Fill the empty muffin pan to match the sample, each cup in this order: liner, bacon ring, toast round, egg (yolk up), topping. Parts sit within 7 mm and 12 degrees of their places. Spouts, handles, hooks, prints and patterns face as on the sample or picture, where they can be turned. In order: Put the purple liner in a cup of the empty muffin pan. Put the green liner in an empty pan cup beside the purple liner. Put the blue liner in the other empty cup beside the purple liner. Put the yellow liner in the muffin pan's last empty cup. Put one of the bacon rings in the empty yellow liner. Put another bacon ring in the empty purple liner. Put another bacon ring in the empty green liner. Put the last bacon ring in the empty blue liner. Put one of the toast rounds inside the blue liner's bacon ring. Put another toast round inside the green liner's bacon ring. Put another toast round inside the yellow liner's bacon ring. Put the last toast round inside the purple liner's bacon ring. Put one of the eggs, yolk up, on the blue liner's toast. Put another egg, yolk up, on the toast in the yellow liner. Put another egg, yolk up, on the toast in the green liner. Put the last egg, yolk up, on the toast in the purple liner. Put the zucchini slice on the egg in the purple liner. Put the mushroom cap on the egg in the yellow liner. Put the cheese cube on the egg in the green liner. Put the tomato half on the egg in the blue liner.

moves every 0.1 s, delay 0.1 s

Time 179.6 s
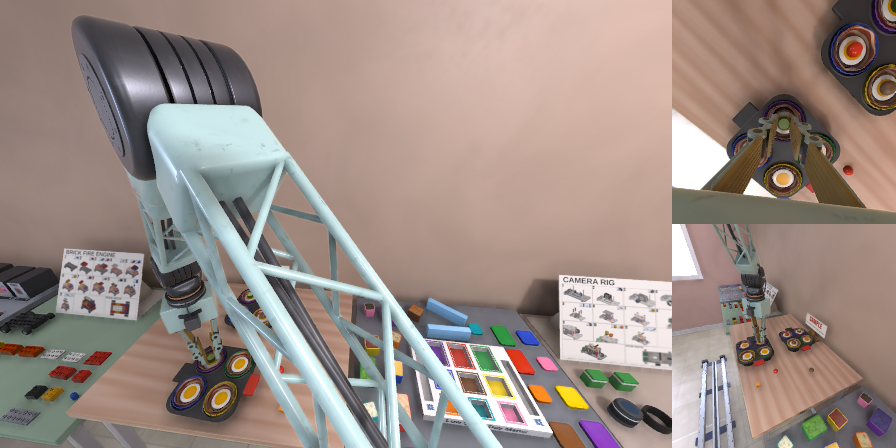C526 R400670364500600500588500548025e462500311

hold
hold
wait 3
R500496500
R500491501
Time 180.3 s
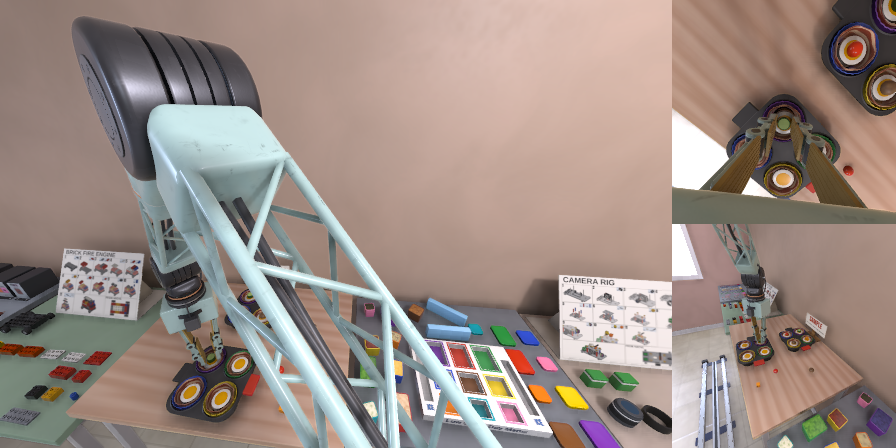C526 R400670364500600500588500548029e462500311

R503485502
R507483504
R516484507
R524488511
